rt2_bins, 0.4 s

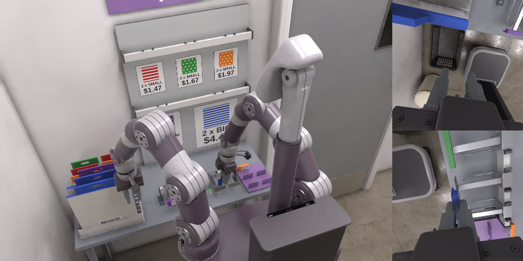R 419 -38 143, 2 10 -99, 100 1 2, 9. L 342 356 265, 0 0 -100, 0 -100 0, 30. Base. Camera -511 324 1184, 77 -21 -61, -30 -95 -6

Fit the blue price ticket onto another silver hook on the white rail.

0 128 138 127 130 128 127 235 128 128 128 128 128 128 173 128 128 128
